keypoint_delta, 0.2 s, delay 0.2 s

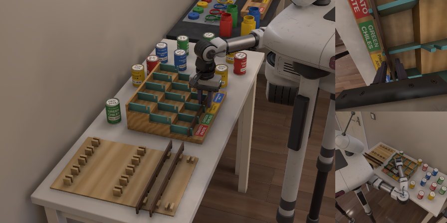R 108 1019 1506, 0 100 0, -94 0 35, 24. Base. Camera 1056, -2 57 82, 100 3 0

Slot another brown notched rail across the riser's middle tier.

R493457483500501500500501500 B500500500
